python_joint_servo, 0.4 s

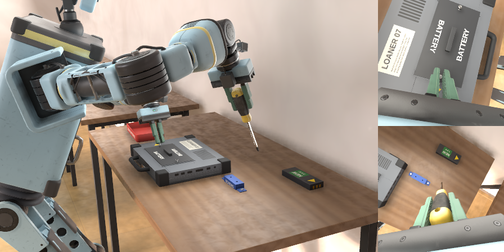R joints 129 56 -90 106 -89 81 -4, 543 -272 283, 34 12 -93, 78 -60 20, 33. L joints 51 51 -43 135 -116 81 -10, 359 149 72, 12 -44 -89, -96 -27 0, 8. Torso joints 433. Base. Camera 173 -1448 584, 18 94 -28, 98 -20 -5
right.servo_j([2.246, 0.985, -1.576, 1.851, -1.557, 1.415, -0.065])
right.gripper.move(0.033)
left.servo_j([0.896, 0.887, -0.753, 2.361, -2.020, 1.410, -0.173])
left.gripper.move(0.008)
torso.move(0.433)
base.move(0.000, 0.000, 0.000)

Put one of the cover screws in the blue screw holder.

right.servo_j([2.246, 0.986, -1.576, 1.850, -1.557, 1.414, -0.067])
right.gripper.move(0.000)
left.servo_j([1.019, 0.754, -0.766, 2.221, -1.860, 1.526, -0.124])
left.gripper.move(0.000)
